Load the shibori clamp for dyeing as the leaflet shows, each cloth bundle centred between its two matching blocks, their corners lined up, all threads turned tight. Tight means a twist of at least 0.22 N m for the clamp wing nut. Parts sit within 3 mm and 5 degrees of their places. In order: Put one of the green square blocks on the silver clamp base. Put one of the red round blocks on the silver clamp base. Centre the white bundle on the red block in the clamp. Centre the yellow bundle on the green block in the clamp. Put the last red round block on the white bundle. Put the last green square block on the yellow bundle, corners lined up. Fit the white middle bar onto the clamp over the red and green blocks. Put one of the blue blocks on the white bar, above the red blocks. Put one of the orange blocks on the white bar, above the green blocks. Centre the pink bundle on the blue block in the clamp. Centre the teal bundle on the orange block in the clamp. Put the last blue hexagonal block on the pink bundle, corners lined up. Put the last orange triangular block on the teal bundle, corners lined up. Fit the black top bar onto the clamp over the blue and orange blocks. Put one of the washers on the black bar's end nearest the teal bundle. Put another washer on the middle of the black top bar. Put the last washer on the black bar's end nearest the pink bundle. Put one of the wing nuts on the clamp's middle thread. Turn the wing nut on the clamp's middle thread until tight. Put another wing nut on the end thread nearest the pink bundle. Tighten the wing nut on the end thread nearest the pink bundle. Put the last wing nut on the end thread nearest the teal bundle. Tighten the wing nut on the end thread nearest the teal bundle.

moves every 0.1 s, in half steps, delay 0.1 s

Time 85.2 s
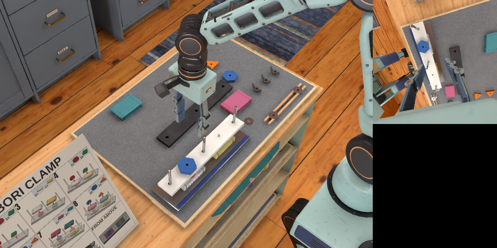C552 R507719425500600500424500565059e580603406

R518518609502498501500
R519518607502498501500
R519518607502498501500
R519518607e506534558
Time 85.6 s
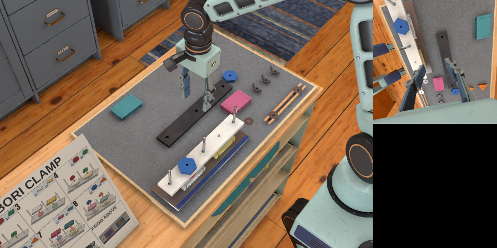C552 R511722449501600499423501564059e580608418

R519518607502498501500e506538560
R518518609
R518520609502498501500
R517518607
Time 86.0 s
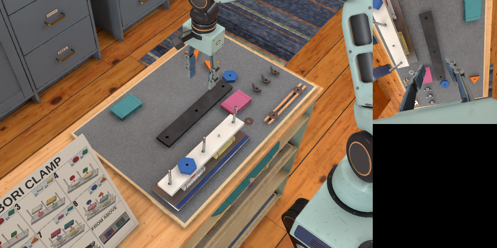C552 R515726472501600499422501562059e581616430

R518518609502498501500
R518518609
R517524605502498501500
R518530603502498501500
